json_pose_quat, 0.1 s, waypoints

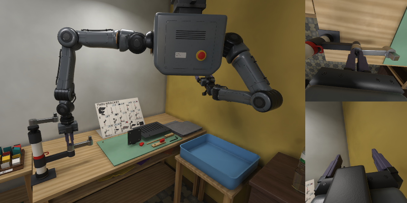R 376 -237 1286, 92 8 39, 6 -100 6, 94. L -18 632 920, -1 0 -100, 50 -87 0, 12. Base. Camera -833 189 1394, 96 -3 -26, -3 -100 2
{"right": {"position": [0.376, -0.237, 1.286], "rotation": [0.008, -0.551, -0.041, -0.833], "gripper": 0.094}, "left": {"position": [-0.018, 0.632, 0.920], "rotation": [0.001, -0.966, -0.257, 0.003], "gripper": 0.012}, "base": [0.000, 0.000, 0.000]}

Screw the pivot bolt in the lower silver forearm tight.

{"right": {"position": [0.376, -0.237, 1.287], "rotation": [0.009, -0.555, -0.041, -0.831]}, "left": {"rotation": [0.002, -0.988, 0.156, 0.003], "gripper": 0.000}}
